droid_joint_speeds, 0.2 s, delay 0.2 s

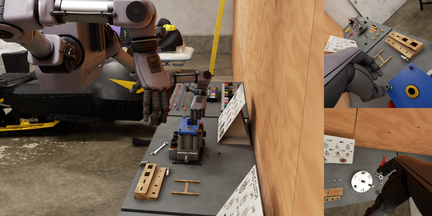R joints 1 118 97 -71 82 -137, 377 -456 1452, -40 23 -89, 71 -54 -46, 96, tips 15 -12 123, 26 105 124, 5 106 125, -16 106 122, -40 102 103. L joints 28 37 56 65 -106 -114, 431 497 1031, 0 0 -100, 16 99 0, 22, tips 15 -28 125, 22 -65 125, 5 -66 125, -11 -40 66, -27 -38 59. Torso joints 698. Base. Camera 559 -1317 1753, -16 93 -33, 99 16 -2

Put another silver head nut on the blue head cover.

[0.00, 0.00, -0.01, 0.00, 0.01, -0.01, 0.00, 0.000, 0.000, 0.000, 0.000, 0.000, 0.000, 0.000, 0.000, 0.000, 0.000, 0.000, 0.000, 0.000, 0.000, 0.000, -0.01, -0.01, 0.02, 0.01, 0.00, 0.01, 0.77, 0.000, 0.000, 0.000, 0.000, 0.000, 0.000, 0.000, 0.000, 0.000, 0.000, 0.000, 0.000, 0.000, 0.000, 0.000, 0.000, 0.058, 0.129, -0.01]
